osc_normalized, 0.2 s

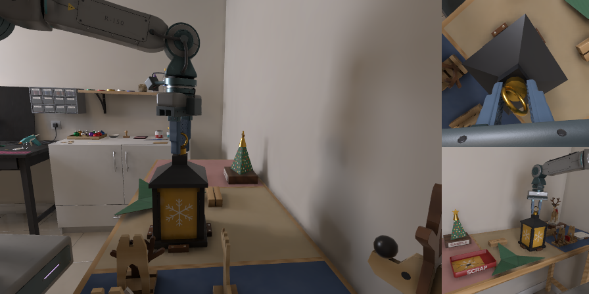R 487 155 218, -1 -1 -100, 41 91 -1, 27. Camera 579 -365 327, 0 98 -20, 100 0 3

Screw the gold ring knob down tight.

[0.003, -0.002, -0.002, 0.005, 0.000, -0.181, 1.00]
